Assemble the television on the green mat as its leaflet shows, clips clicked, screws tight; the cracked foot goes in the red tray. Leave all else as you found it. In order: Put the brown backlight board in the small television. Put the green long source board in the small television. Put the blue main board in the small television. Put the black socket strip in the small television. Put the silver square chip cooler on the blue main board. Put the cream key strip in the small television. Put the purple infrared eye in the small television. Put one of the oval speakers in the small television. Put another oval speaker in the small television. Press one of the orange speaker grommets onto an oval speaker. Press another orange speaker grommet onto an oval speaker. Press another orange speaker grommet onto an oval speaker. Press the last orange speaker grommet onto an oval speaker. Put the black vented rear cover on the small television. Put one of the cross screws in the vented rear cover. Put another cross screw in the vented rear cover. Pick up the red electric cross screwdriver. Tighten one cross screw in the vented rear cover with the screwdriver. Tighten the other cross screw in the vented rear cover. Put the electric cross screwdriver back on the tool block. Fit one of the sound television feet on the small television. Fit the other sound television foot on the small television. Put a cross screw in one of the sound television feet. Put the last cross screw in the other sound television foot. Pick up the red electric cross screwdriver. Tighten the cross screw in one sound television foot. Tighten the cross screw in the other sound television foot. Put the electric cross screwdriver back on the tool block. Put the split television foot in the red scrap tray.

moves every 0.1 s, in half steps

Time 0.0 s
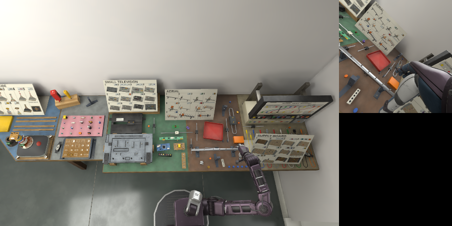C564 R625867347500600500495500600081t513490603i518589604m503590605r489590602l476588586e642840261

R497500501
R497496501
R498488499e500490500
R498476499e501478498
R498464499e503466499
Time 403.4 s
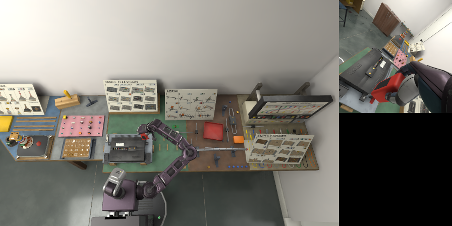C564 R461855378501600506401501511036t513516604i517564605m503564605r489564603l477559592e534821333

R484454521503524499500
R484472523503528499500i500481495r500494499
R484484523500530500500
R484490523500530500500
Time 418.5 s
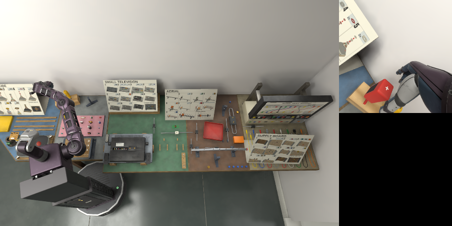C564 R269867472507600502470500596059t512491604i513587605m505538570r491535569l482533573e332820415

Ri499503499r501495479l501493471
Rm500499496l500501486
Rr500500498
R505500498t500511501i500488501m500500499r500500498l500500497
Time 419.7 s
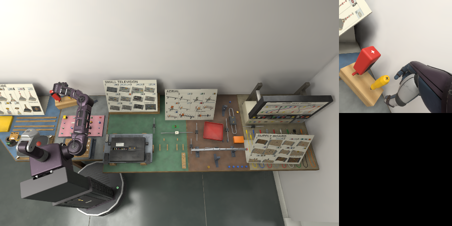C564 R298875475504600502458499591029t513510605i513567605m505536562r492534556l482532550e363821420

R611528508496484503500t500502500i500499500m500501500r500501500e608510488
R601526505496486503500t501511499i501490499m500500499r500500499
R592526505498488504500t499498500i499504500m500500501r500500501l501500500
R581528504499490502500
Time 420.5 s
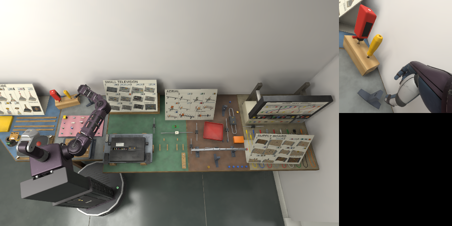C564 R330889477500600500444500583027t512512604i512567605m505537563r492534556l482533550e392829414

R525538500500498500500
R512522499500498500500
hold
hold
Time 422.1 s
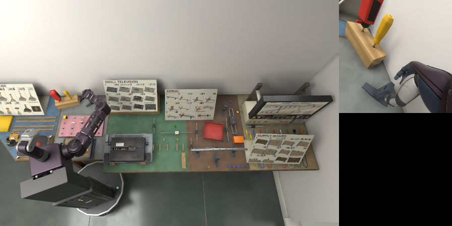C564 R330905477500600500444500583027t512512604i512567605m505537563r492534556l482533550e389836415

R499526497
hold
R499502497
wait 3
Rt500513500i500488500
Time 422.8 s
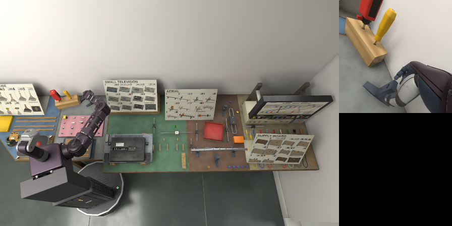C564 R331908477500600500444500583027t512512604i512567605m505537563r492534556l482533550e388838415

hold
Ri500489500
Rt501507498i502493498m500500499r500500499
Rt502519493i503481493m500500497r500500497l500500498
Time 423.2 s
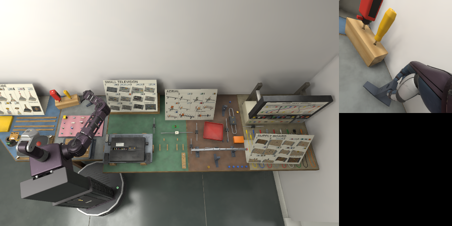C564 R331908477500600500444500583011t513523604i513556605m505537562r492534556l482533550e388838415

Rt503530486i505471486
R499494497t504532485i506470485m500500497l500500498
R499482497i506469485m500500497r500500498l500500498
R499462497r500500498
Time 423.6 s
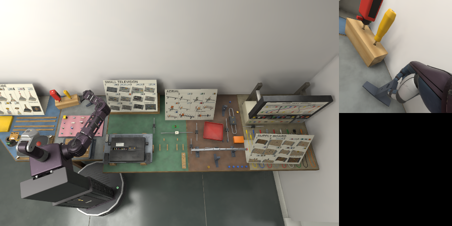C564 R331907477500600500444500583008t513525604i513555604m505537559r492534553l482533548e389837415

R499438497m500500497r500500498l501500498
R493414492500496500500t504529486i506470485r500500498
R483398485500490500500t503528488i505471487m500500497r500500498l500501498
R473394475500484500500t503526489i505473488r500500498l500500498
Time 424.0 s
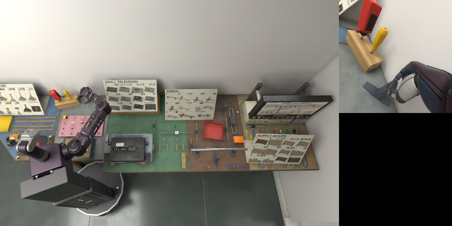C564 R329892476500600500442500581008t513525604i513555605m506537556r492533550l483534545e392831414

R464398465500478500500m500500498r500500498l500500498e506450497
R453410455498472499500t503525490i504474489m500501498r500501498l500501499
R440426446498464499500t503524490i504475489l500501499
R429450436498458499500t503524491i504476490
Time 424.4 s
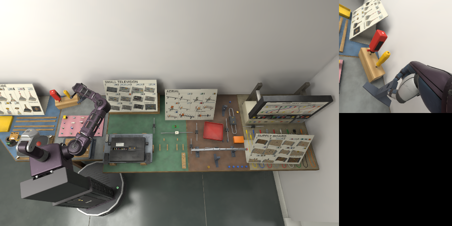C564 R323876470500600500431500572009t513525604i513555605m506537553r492534548l482534543e392823414

R423470431500454500500t503523491r499501499l500501499
R420486424500452500500t503524490i503474489
R415496420500448500500t504525489i502474488r500501499e459498515
R410498417499446502500e451498515
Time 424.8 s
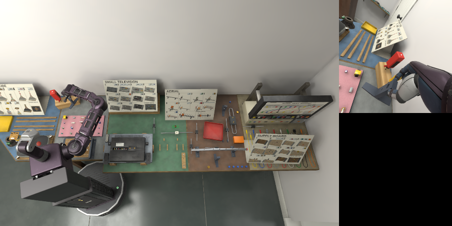C564 R306871455501600500410500543009t512525604i514555605m506538553r491535547l482535542e386822416

R410498417499446502500
R409498414499446502500
R409500414500444500500t505526489i503473487r499501500
R410500417500446500500
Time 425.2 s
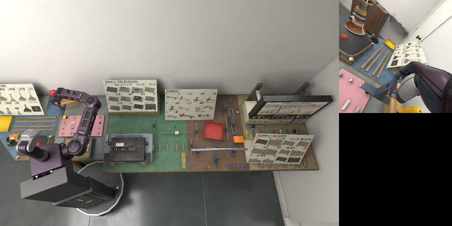C564 R288871439500600500400500508009t513525604i514555605m506538553r492536547l482535542e374823419

R410500417500446500500e414510509
R415498422500450500500e417506504
R426498430500454500500t502526489i505474489
R443498445499464502500
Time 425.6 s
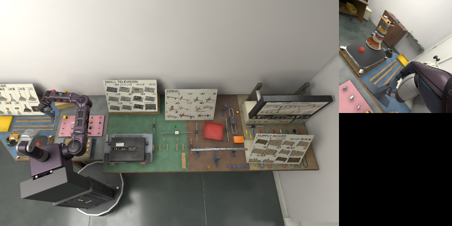C564 R273871426501600500402501478009t515525604i513555605m506538553r491536547l482535542e358825421

R461500462499476502500t501525490i505475490
R478498477500488500500
Rt500524491i504476490
Rt500523491i504477490
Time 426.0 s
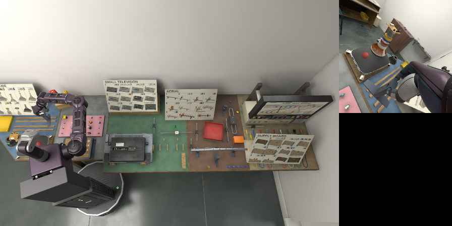C564 R266871420500600500407500463009t515525604i512555605m506538553r491536547l482535542e352826420

R499500497t500521492i504478491
Rt503524490i498475488
Rt510528487i494472485
Rt513529486i496470483
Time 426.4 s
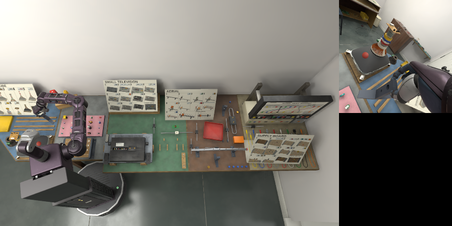C564 R266871420500600500407500463008t507526603i517554605m506538553r491536547l482535542e352826420

Rt514530485i502470484
Rt510530486i504473487
Rt503528488i504476489
Rt498525490i504477490
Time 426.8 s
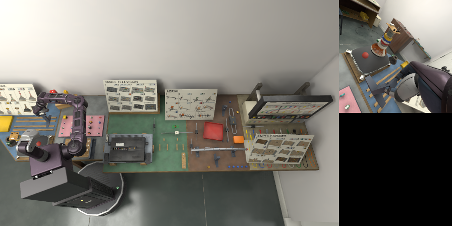C564 R266871420500600500407500464008t521525604i513554604m506538553r491536547l482535542e352826420

Rt496523491i504478491
B497498498
Rt498525490i502476489 B491493496
B483488492
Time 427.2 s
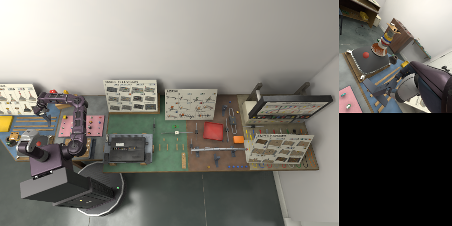C564 R268871419501600500407501464009t517524604i514555605m506538553r491536547l482535542e355826419

B476484489
Rt500524491i503477490 B470480486
B464475483
B459472481
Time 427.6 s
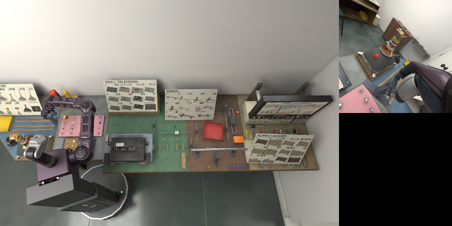C564 R285871413500600500405501468009t516524604i513554605m506538553r491536547l482535542e371826410

Rt500523491i503478491 B454469479
B450466476
B446463474
B444462474
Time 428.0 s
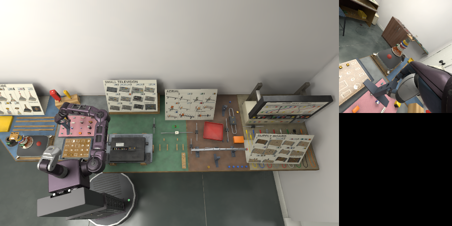C564 R309871403500600500404500473009t515524604i513554605m506538553r491536547l482535542e398826392

B441460473
B441460472
B439459471
B439459471
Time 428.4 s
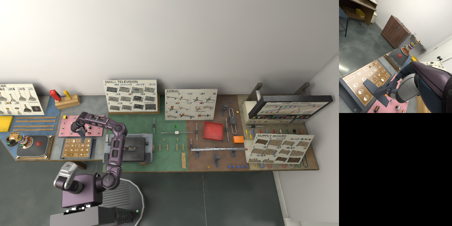C564 R341871387500600500402500481009t515524604i513554605m506538553r491536547l482535542e429826368

B441461472
B444462473
Rt500522491 B446464475
B450466477
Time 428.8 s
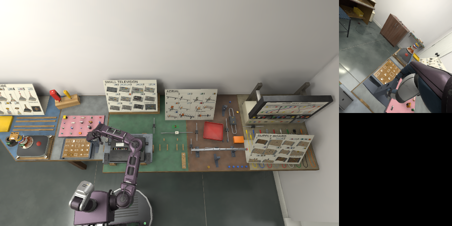C564 R374871366500600500400500490009t515524604i513554605m506538553r491536547l482535542e457826343

B455469479
Rt500524491 B460472481
Ri504477490 B466476484
B471480486
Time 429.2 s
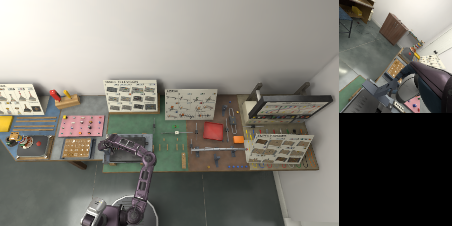C564 R395871350500600500400500496009t513524604i513554605m506538553r491536547l482535542e476826323

B478485489
Rt504526490i502475489 B485490493
Rt506527489i502474488 B491494496
Rt507528489i502473487
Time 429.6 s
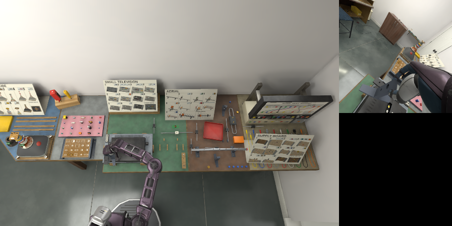C564 R402871344500600500400500498009t510525604i516554605m506538553r491536547l482535542e483826315

hold
Rt507527488
Rt506526489i503475488
Rt505525490i503476489
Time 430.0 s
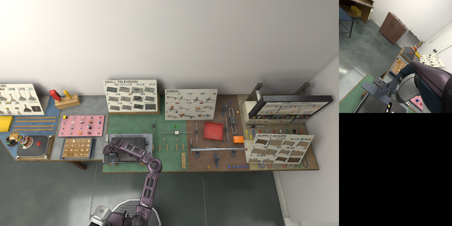C564 R402871344500600500400500499009t513524604i514554605m506538553r491536547l482535542e483826315

hold
hold
Rt505526489i501475488
Rt505527488i501473487
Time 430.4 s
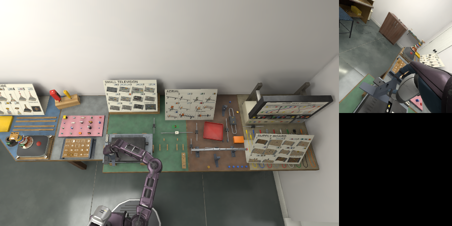C564 R403871344500600500400500499009t513524604i516554605m506538553r491536547l482535542e483826315

hold
Rt504527489i503475489
Rt503525490i504476490
hold
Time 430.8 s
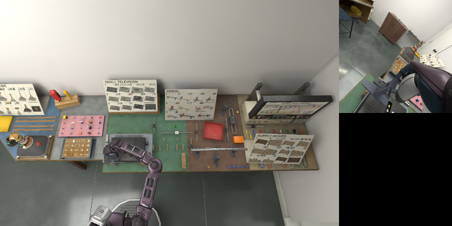C564 R403871344500600500400500499009t515524604i514554605m506538553r491536547l482535542e483826315

hold
Rt501523491i504478491
Rt500522492i504479492
hold
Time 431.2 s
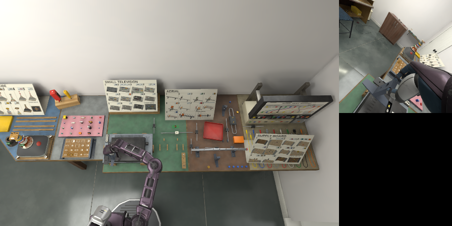C564 R403871344500600500400500499009t516524604i514555605m506538553r491536547l482535542e483826315

R496498500504502500500t500523491i502477490
R493502501507504499500t502525490i501475488
R492514503507506499500
R491526500507504499500
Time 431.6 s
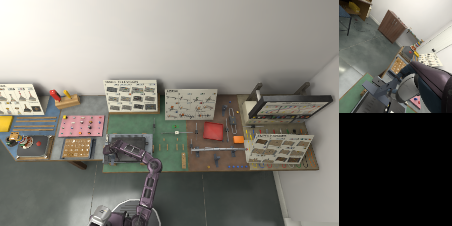C564 R402872345501600503400501500009t514524604i514555605m506538553r491536547l482535542e483826315

R494534499
R496534498t503527489i503474488
R498530499
R498520499
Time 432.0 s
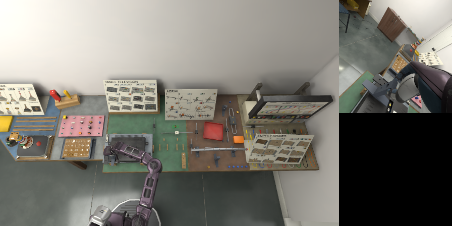C564 R401878345501600505400501502009t514524604i513554605m506538553r491536547l482535542e483829315

Rt502526489i505476489
Rt501525490i504477490
Rt501524491
hold
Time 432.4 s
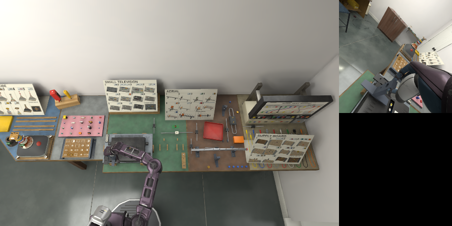C564 R401880345501600505400501502009t515524604i515554605m506538553r491536547l482535542e483830315

Rt503527489i501474487
Rt505529487i500471485
Rt507530487
Rt506529487i503472486
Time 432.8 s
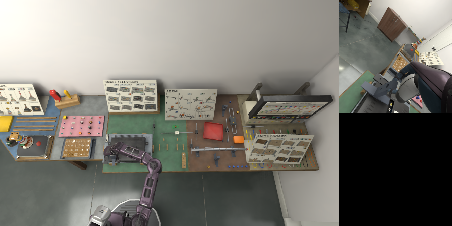C564 R401880345501600505400501502009t513524604i514554605m506538553r491536547l482535542e483830315

Rt505528488i504473487
Rt503527489i503475489
R499500497500502500500t502525490i504477490
R499502497500506500500t501524491i504478491
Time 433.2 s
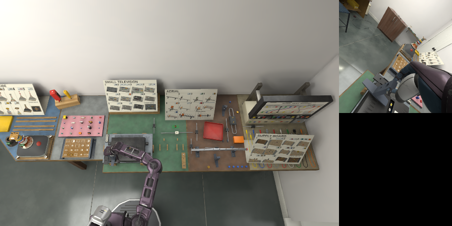C564 R401880345501600505400501502009t516524604i514554605m506538553r491536547l482535542e483830315

R499506497499508502500
R497506496498508504500t500523491i504479491
R497506496499504502500t500522492i504479492
R498506499
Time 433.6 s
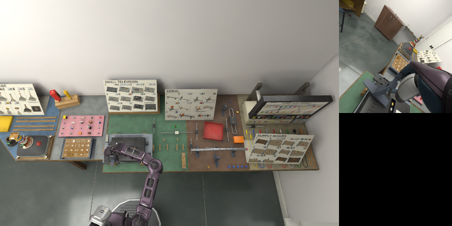C564 R401881345499600504400499506009t516524604i513554605m506538553r491536547l482535542e484831314

R498506499t500523491i503478491
R498508499t501525490i502476489
R497506496
R497508496
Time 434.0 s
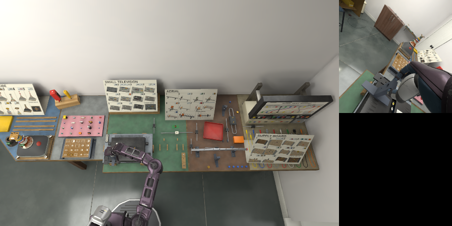C564 R401882345499600504400499506009t514524604i514555605m506538553r491536547l482535542e484832315

R497508496
R498498499t504527489i503474488
hold
hold
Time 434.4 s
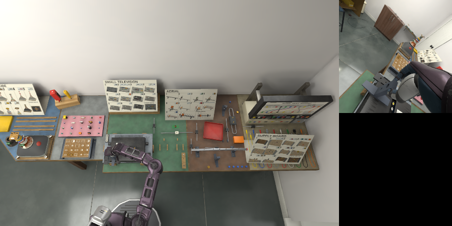C564 R401882345500600504400499506009t514524604i513554605m506538553r491536547l482535542e484832315

R497500496
hold
hold
Rt502524491i504478491
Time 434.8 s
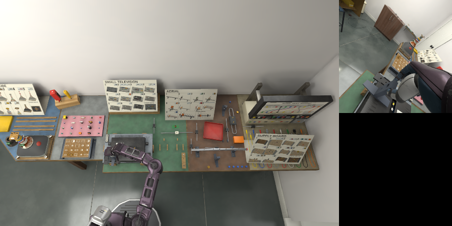C564 R401882345500600504400499506009t515524604i513554605m506538553r491536547l482535542e483832315

Rt501510497i502490497
Rt500499500i500501500
Rt500497500i499503500
Rt500496500i499504500
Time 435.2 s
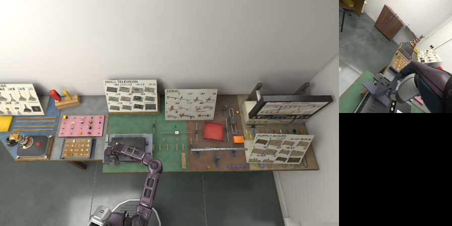C564 R401882345500600504400499506013t514522604i513557605m506538553r491536547l482535542e484832315

Rt500489500i500510500m500499504r500499503l500499503
Rt499491500m500500505l500499502
Rt499494500i500505500m500500505r500498506l501498505
Rm500500505r500500503l500499502
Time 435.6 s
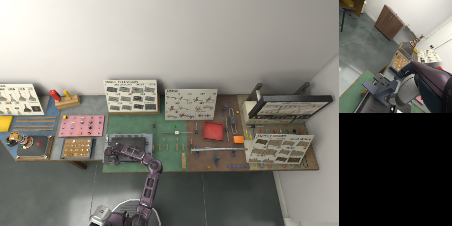C564 R401883345500600504400499506026t514513604i513566605m506537557r491535550l482534545e484832315

Rt499500500m500500504r500500503l501498503
Rm500499504l501499502
R499492497r500500502l501499502
R499484497
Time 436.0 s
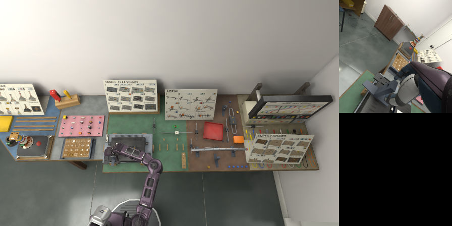C564 R401882345500600504400499506025t513513604i513565605m506536562r491535554l482532548e484832315

R498468499r500500501l500500501
R498454499r500500501
R498444499
R499442497r500499501l500501501
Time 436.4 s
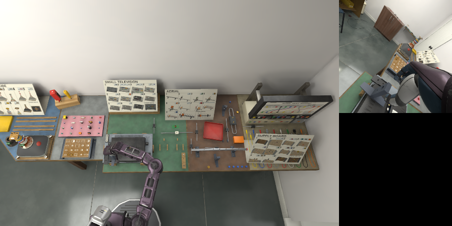C564 R401875345499600504400499506025t513513604i513565605m506536562r491534555l482532549e484828314

R497452496
R497466496
hold
R498492499
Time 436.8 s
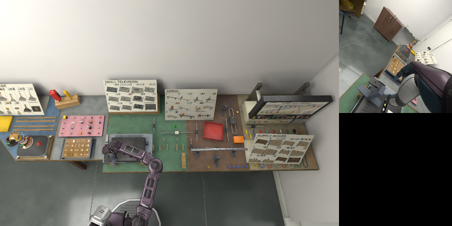C564 R401868345500600504400499506025t513513604i513565605m506536562r491534556l482533550e484825314

hold
hold
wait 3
R496502498
hold
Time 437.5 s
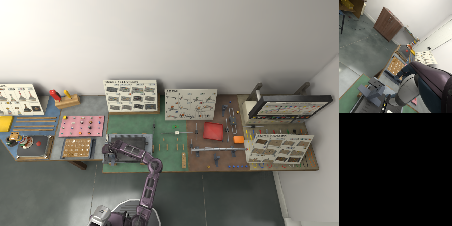C564 R401867345500600504400499506025t513513604i513565605m506536562r491534556l482533550e484825314

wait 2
Ri500501500
Rt500496501i501506501m499501507
Rt500488501i503514501m499507523
Rt500481500i505517501m499529539
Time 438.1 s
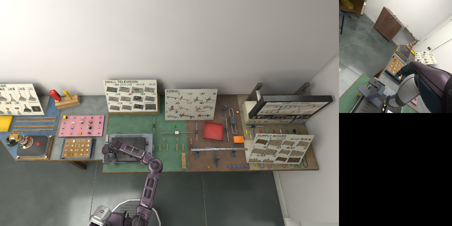C564 R401868345500600504400499506033t513508605i514572606m504537571r491534556l482533550e484825314

Rt500481498i505517498m500548534
Ri503509499m501540520
Ri503505499m500526503
Rm501512499
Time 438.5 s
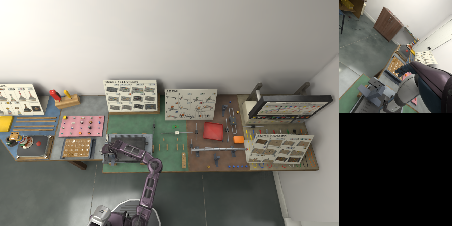C564 R401868345500600504400499506081t513490603i519588605m505582606r491534556l482533550e484825314

Rm500507499
hold
hold
R499502497504500500500t500505501i500497500m500496500
R498504495512500499500t500517501i500488500m500488500e505488498
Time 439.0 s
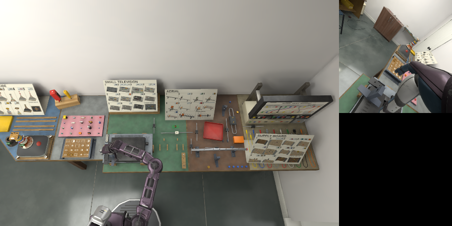C564 R401868345500600505400499506081t513490603i520587605m505589605r491534556l482533550e484825314

R498510495526502498500t500516501i500489500m500488500
R497516492536502496500t500513500m500488500
R498524490547502495500t500505500i500491499m500488500
R499528488553502494500t500506500i500495500m500493500
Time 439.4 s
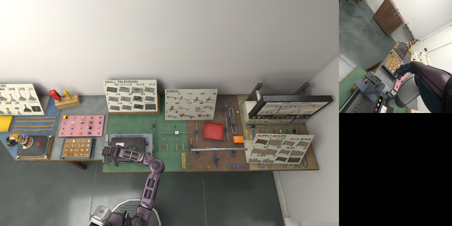C564 R401871345502596527400500508053t513507604i520574605m505573605r491534556l482533550e486821313

R498530487556502496500i500495500m500495500
R497530489556500496500t500504500m500499500
R496530491559500495500t501514499i500493500m500493499r500500498l500500498
R496528491559502495500t500505500i500497500m500497500r500500499l501500500
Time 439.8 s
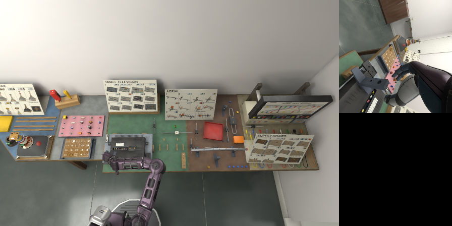C564 R402876344506580560400501508041t513514604i520568605m505567605r491534555l482533550e487826313

R496530491561502496500t501515497i499491499m500491498r500501498l500500498
R497532494561502496500t499493500i500501500m500502500r500500501l500500501
R497532494559502495500
R495530493559502495500m500505501e476570494
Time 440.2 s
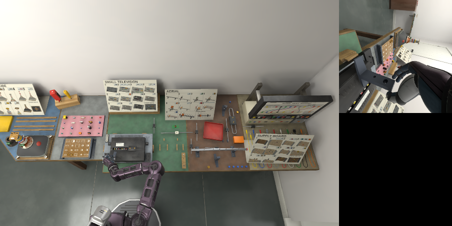C564 R401882344509551586401500510036t513516604i520565605m505565605r491534555l482533550e485841313

R496528491554502496500e479560493
R497524494547500497500e484562487
R497518496533500497500e497556485
R499512497522500496500e498544486
